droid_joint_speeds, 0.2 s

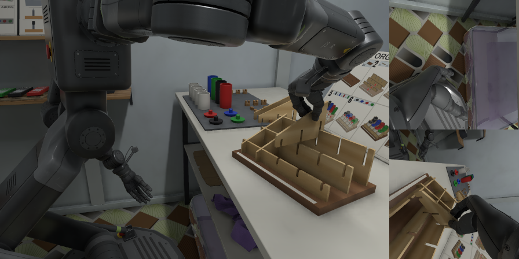R joints 80 95 -86 103 134 -53 -111, 411 -422 905, 52 3 -86, 1 100 4, 0, tips 15 39 124, 24 54 125, 6 54 126, -10 43 56, -22 42 51. L joints -20 3 4 66 59 -22 49, 218 192 410, 46 -74 -48, -18 -61 77, 96, tips 15 12 123, 21 -106 124, 4 -106 125, -13 -107 122, -28 -104 102. Torso joints 247. Base. Camera -132 -796 1091, 48 81 -34, 86 -51 -1

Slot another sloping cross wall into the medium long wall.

[-0.09, -0.02, -0.10, -0.02, 0.07, 0.14, -0.16, 1.00, 0.000, 0.000, 0.000, 0.000, 0.000, 0.000, 0.000, 0.000, 0.000, 0.000, 0.000, 0.000, 0.000, 0.000, 0.000, 0.00, 0.00, 0.00, 0.00, 0.00, 0.00, 0.00, 0.00, 0.000, 0.000, 0.000, 0.000, 0.000, 0.000, 0.000, 0.000, 0.000, 0.000, 0.000, 0.000, 0.000, 0.000, 0.000, 0.000, 0.000, 0.000, 0.00]
